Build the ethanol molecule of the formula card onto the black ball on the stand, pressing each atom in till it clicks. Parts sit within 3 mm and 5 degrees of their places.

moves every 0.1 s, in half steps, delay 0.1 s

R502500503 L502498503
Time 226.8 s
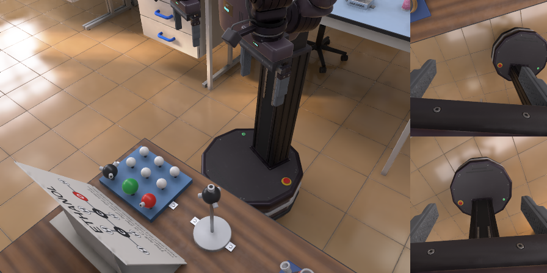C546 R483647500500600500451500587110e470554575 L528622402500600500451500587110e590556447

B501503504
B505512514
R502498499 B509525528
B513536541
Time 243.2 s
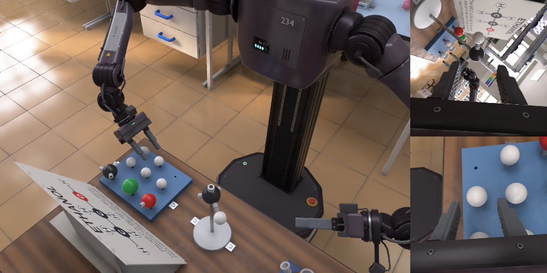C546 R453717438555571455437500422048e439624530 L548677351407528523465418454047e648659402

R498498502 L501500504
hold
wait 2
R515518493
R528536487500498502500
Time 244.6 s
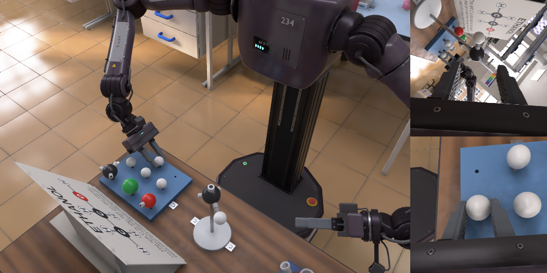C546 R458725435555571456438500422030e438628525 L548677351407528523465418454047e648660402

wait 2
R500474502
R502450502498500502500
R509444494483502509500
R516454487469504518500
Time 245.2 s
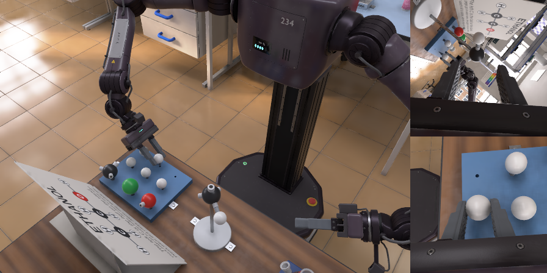C546 R458720435555571456438499422030e438626528 L548677351407528523465419454047e648660402

R530458475458504526500
R546458460451504531500
R557460452447506532500e511508527
R564464448445506532500e502514502
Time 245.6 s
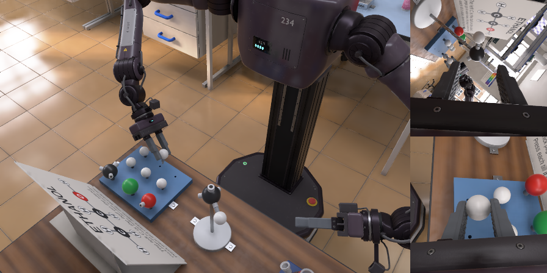C546 R465710429541563434439466429030e442625539 L548677351407528523465418454047e648660402

R568466446445506532500
R569468443445506532500
R569472443447506532500
R571474443447508532500
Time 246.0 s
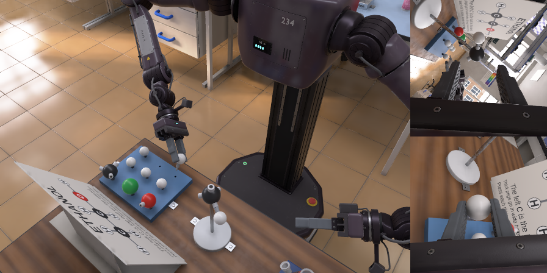C546 R479703416525539412450427453030e441631536 L548677351407528523465418454047e648660402

R571474443445508532500
R571474443445506532500e525600400
R569476443447506532500e540598400
R568476446447506532500e555594405
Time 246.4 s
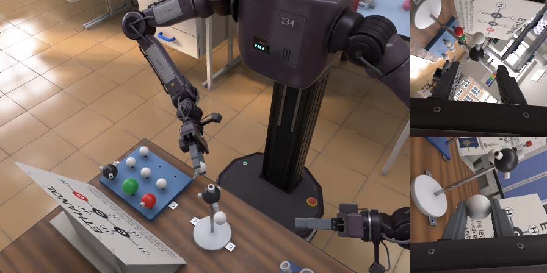C546 R494697404515506401468406489030e443650518 L548677351407528523465418454047e648660402

R560476449445506532500
R549476453449506531500
R533482466460504525500
R515486481472504517500
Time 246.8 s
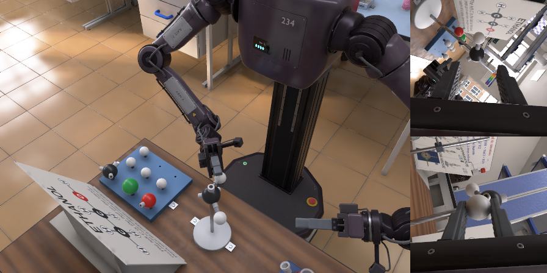C546 R507692392514470406492405529030e457668500 L548677351407528523465419454047e648660402

R505494495485502509500
hold
hold
R500498502
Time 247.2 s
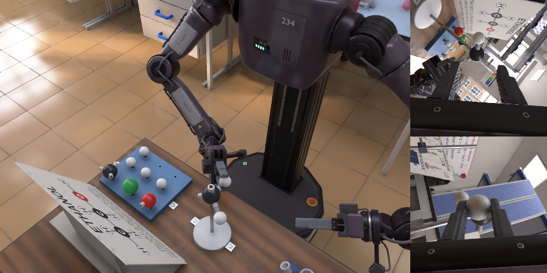C546 R509691389515459410500409541030e462672495 L548677351407528523465418454047e648660402

hold
R508496499498502500500e511512502
R514494498496504501500e519518503
R511492496496504501500e516514501
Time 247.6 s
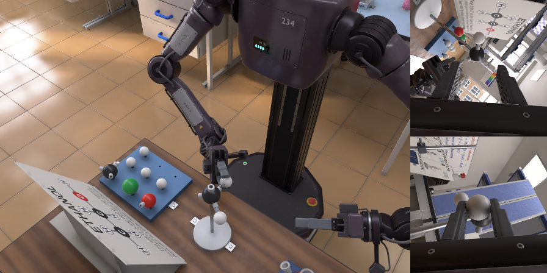C546 R510691388515458410501409542030e463673495 L548677351407528523465419454047e648660402

R503494495e509508503
R497494494
R495496495
R493494493
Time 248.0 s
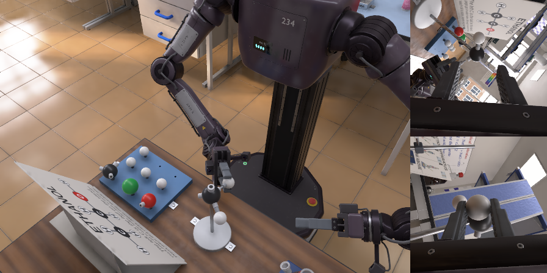C546 R511689387514457411502410543030e465675496 L548677351407528523465419454047e648660402

R490492492
R485490484
R480488481
R483490483
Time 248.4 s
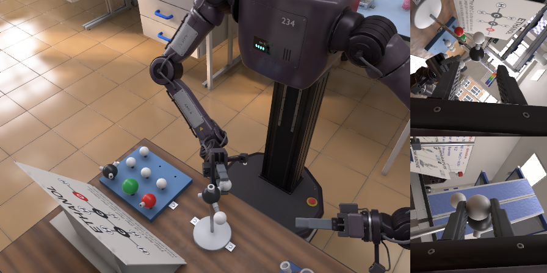C546 R509688384514457411501410543030e464674495 L548677351407528523465418454047e648660402

R480488479
R487492486
R493496495
R498498502
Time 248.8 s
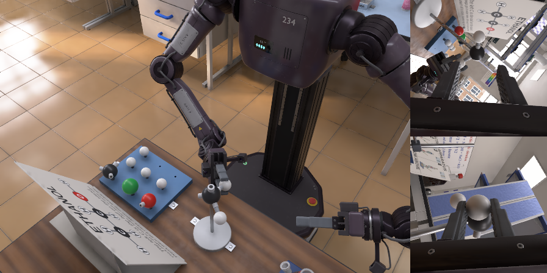C546 R509688384515457411501410544030e464674495 L548677351407528523465418454047e648660402

R503500508
R503502508
hold
hold
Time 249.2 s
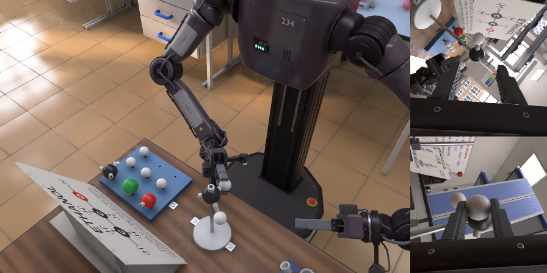C546 R509688384514457411502410544030e464674495 L548677350407528523465419454047e648660402

R501500504500500500518
R500500500
hold
R498498500
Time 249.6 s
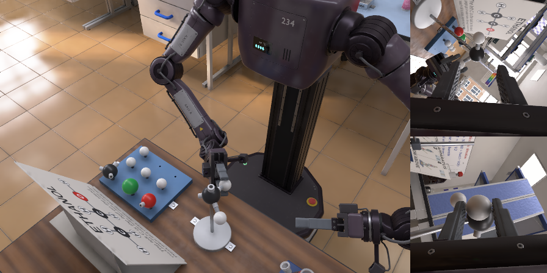C546 R509688384514457411502410543042e464675495 L548677351407528523465418454047e648660402

hold
hold
hold
R501498504
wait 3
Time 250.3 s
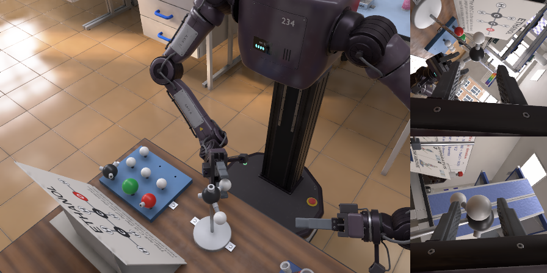C546 R509688384514457411502410543048e465675495 L548677351407528523465418454047e648660402

R494514536
R488530569501500496500
R473536588506500477500e496510574
R459530592513502457500
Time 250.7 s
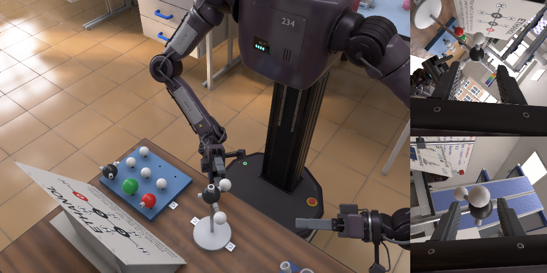C546 R507693393512458410498409542048e464675500 L548677351407528523465418454047e648660402

R445528593516502451500
R433526593515502449500e491486601
R426524590515502449500
R424522590514502451500
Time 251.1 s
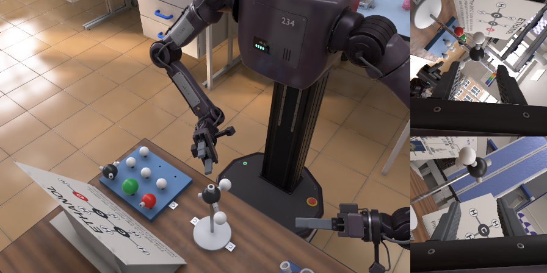C546 R494699413496468405465412531048e462674521 L548677351407528523465418454047e648660402

R422520587514504451500
R419522585515504449500
R419522583515502449500e476434559
R419524581515502449500
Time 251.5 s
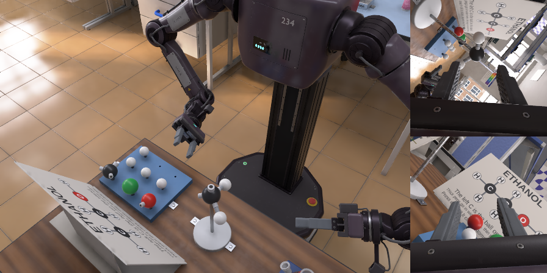C546 R476704432485484403434428522048e457664539 L548677351407528523465418454047e648660402

R418524577515502449500
R419528573515502449500
R422530564515504447500
R426532555517504446500
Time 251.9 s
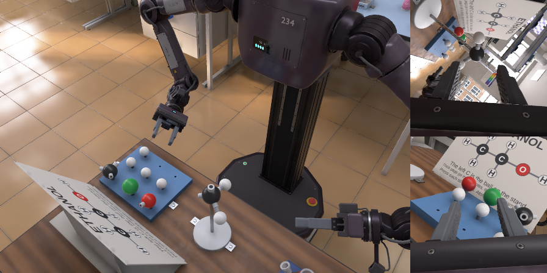C546 R458710448481502402411457516048e453647550 L548677351407528523465418454047e648660402

R434536542517502448500
R444538526516502451500
R463534508513502459500
R481526495509502472500
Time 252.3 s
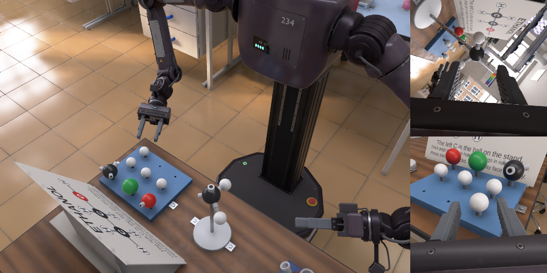C546 R445718456484522404401491515048e452636555 L548677351407528523465418454047e648660402

R493514495506502485500
R500504498501500496500
hold
hold
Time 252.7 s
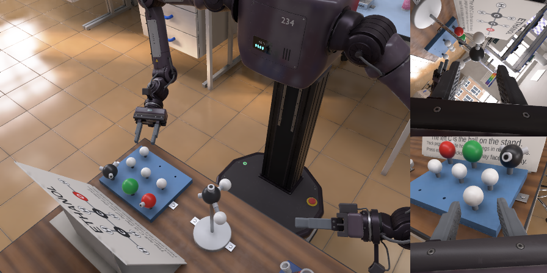C546 R443721454485526405401500515048e451635554 L548677351407528523465418454047e648660402

R506506479
R511514456
R504514455
R498508466500500500460
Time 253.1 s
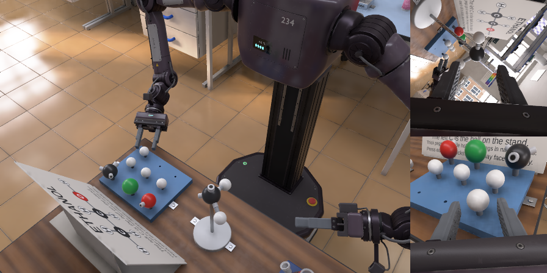C546 R444723448485526404401500515048e451639552 L548677351407528523465418454047e648660402

R499504482500500500460
R501502492500500502460
hold
R500498500500500500465
